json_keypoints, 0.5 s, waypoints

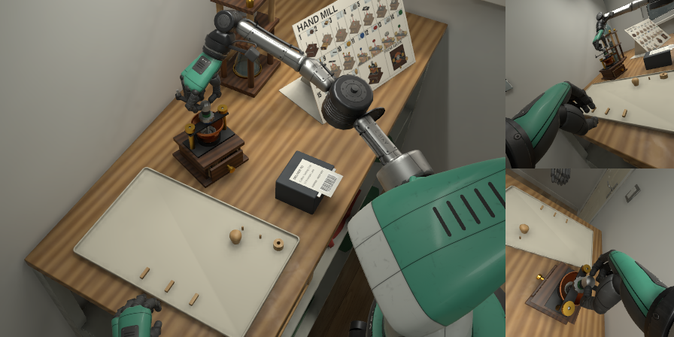R 620 -429 1050, 0 -1 -100, 53 85 -1, 12, tips 17 26 106, 18 63 107, 7 43 74, -10 41 65, -21 39 59. L 565 85 967, 1 -55 -83, -41 76 -51, 16, tips 15 -32 124, 21 -62 125, 4 -62 125, -13 -63 122, -28 -65 109. Base. Camera 256 473 2004, 16 -61 -78, -97 -25 -1
{"right": {"points": [619.9, -428.4, 1169.5, 611.5, -442.7, 1049.6, 628.4, -415.9, 1049.4], "thumb": [16.9, 26.3, 106.1], "index": [17.9, 62.8, 107.4], "middle": [6.6, 43.5, 73.8], "ring": [-9.7, 40.7, 65.5], "little": [-21.4, 39.3, 58.9]}, "left": {"points": [563.7, 151.8, 1067.4, 557.3, 99.0, 958.3, 571.8, 71.9, 976.4], "thumb": [15.3, -31.6, 124.3], "index": [21.0, -62.3, 125.0], "middle": [3.8, -62.1, 125.3], "ring": [-12.6, -62.6, 121.6], "little": [-27.8, -65.0, 109.2]}, "base": [0.0, 0.0, 0.000]}

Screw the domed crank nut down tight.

{"right": {"points": [619.4, -430.2, 1166.5, 612.0, -438.1, 1046.6, 626.3, -424.1, 1046.5], "thumb": [18.1, 34.7, 103.4], "index": [19.0, 54.3, 103.6], "middle": [6.7, 43.5, 67.6], "ring": [-10.3, 40.5, 60.2], "little": [-21.0, 39.4, 54.2]}, "left": {"points": [563.4, 151.3, 1067.7, 557.0, 98.7, 958.5, 571.5, 71.5, 976.7], "thumb": [15.4, -31.4, 124.3], "index": [21.0, -62.4, 124.8], "middle": [3.9, -62.6, 125.0], "ring": [-12.6, -63.1, 121.7], "little": [-27.8, -64.2, 109.2]}}
